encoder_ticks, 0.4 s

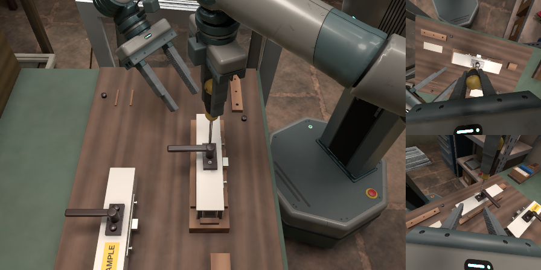R joints 103 30 -110 74 -27 68 97, 662 -47 181, -26 70 -67, 94 34 0, 60. L joints 108 18 -89 80 -74 99 -122, 649 58 261, 0 0 -100, 11 99 0, 33. Torso joints 637. Base. Camera 905 453 790, -30 -51 -80, -87 49 2
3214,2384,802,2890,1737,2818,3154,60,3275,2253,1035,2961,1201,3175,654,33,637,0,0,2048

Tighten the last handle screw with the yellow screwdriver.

3215,2384,802,2890,1737,2819,3154,60,3342,2247,926,2956,1279,3106,1243,23,636,0,0,2048
